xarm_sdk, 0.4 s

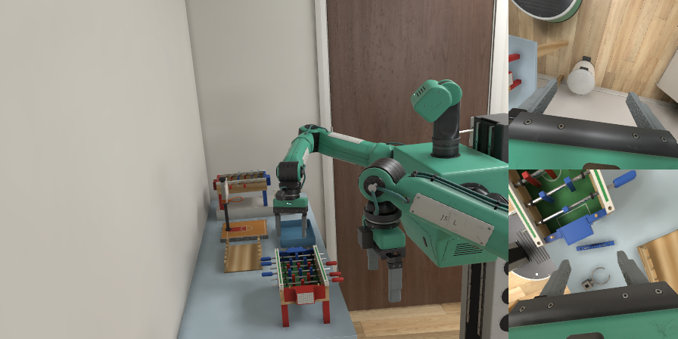R 500 -153 917, 7 19 -98, 95 -31 1, 74. L 395 435 1072, 0 0 -100, 0 100 0, 110. Base. Camera 665 1195 1550, -4 -96 -28, -99 7 -9
right.set_servo_cartesian([499.9, -152.8, 916.9, 179.7, -11.6, 71.9])
right.set_gripper_position(571)
left.set_servo_cartesian([395.0, 435.0, 1072.1, -179.9, -0.1, -180.0])
left.set_gripper_position(850)
base.move(0.0, 0.0, 0.0)

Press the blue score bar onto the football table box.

right.set_servo_cartesian([502.8, -158.7, 852.9, 179.7, -12.1, 71.8])
left.set_servo_cartesian([395.3, 435.5, 1071.6, -180.0, -0.1, -180.0])
